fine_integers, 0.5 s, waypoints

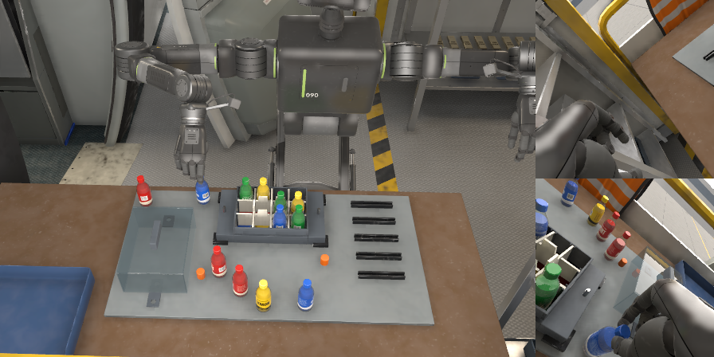R 412 -331 107, 6 0 -100, 100 0 6, 1, tips 15 35 124, 16 60 125, 6 44 71, -10 40 63, -21 39 57. L 401 431 212, 6 0 -100, -100 1 -6, 20, tips 15 -22 124, 15 -72 126, 7 -43 74, -10 -40 66, -21 -39 59. Base. Camera 1336 -132 1087, -69 -2 -73, -3 100 0
41158,-33092,10738,21971,21900,610,123,1505,3545,12424,1612,5954,12534,636,4382,7121,-992,4006,6290,-2092,3945,5675,40093,43082,21208,-21851,21978,-691,2037,1544,-2222,12412,1539,-7185,12571,657,-4333,7367,-975,-4044,6594,-2103,-3941,5940,0,0,0

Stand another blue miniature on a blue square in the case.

41336,-30325,19039,20258,23521,657,0,1599,5115,11970,1762,4464,12069,645,4400,6542,-979,4090,5732,-2116,4055,5280,40084,43073,21222,-21851,21978,-698,2031,1543,-2233,12413,1592,-7184,12493,653,-4355,7354,-980,-4044,6535,-2167,-3943,5893,13,9,-1
